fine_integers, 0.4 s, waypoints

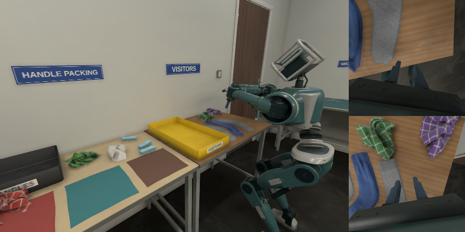R 596 -134 901, 25 12 -96, 42 -91 0, 33. L 285 -119 880, -1 -1 -100, -47 -88 1, 33. Base. Camera -257 1184 1287, 75 -59 -30, -62 -78 -2
59577,-13389,90148,-29762,-6526,-4247,3257,28465,-11862,87988,30425,-7560,-84,3269,0,0,0

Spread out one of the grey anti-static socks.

59580,-13276,90169,-29778,-6530,-4246,3257,28472,-11749,88001,30405,-7570,-68,3269,691,3919,-25
